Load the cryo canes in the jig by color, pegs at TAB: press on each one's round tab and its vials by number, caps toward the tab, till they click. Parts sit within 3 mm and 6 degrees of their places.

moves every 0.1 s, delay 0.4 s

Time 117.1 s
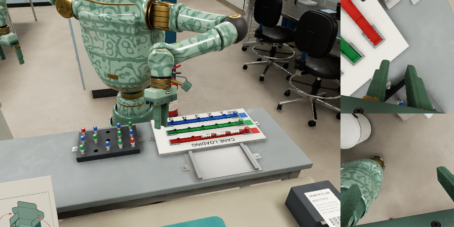C535 R319625538500600500408500540110e323530598 L490631420501594467435475428024e552568472

L475505496493511486500
L479505497492511486500
L483504498492512487500e472497486
L487504499493512487500
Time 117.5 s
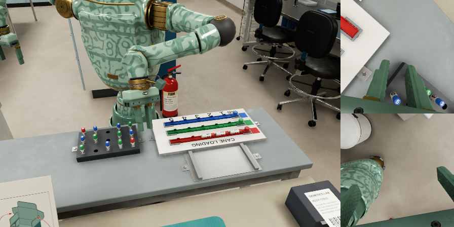C535 R319625538500600500408500540110e323530598 L478632418512589455419483443024e539566461

L492503499494509489500
L496502500496506492500
L499501500498504496500
hold
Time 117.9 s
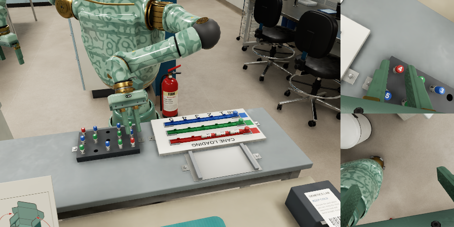C535 R319625538500600500408500540110e323530598 L470634416521579443409495459024e526566454

hold
hold
L500504501
L501510501499499500500
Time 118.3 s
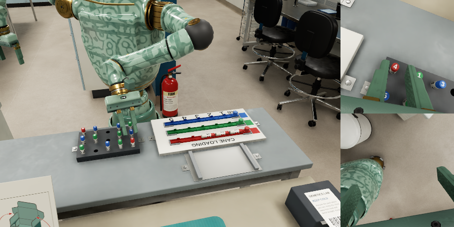C535 R319625538500600500408500540110e323530598 L469635416523576439406500465024e523566453

L501514501
L501515500
L501513500
L500508501
hold
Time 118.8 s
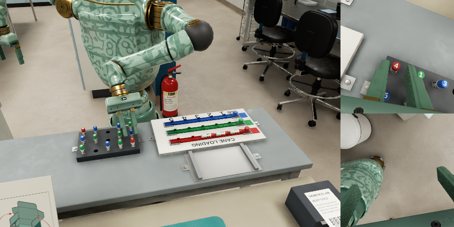C535 R319625538500600500408500540110e323531598 L469638416523575438407500464024e523568452

hold
L500500500500500500476
hold
hold
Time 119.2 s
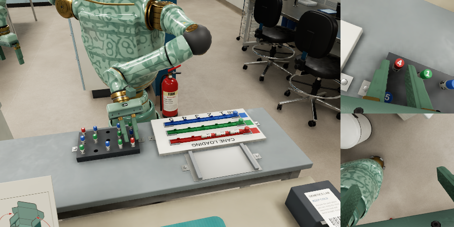C535 R319625538500600500408500540110e323531598 L469642416523575438407500464024e522570452

hold
L500498500
L500493500
L500485500
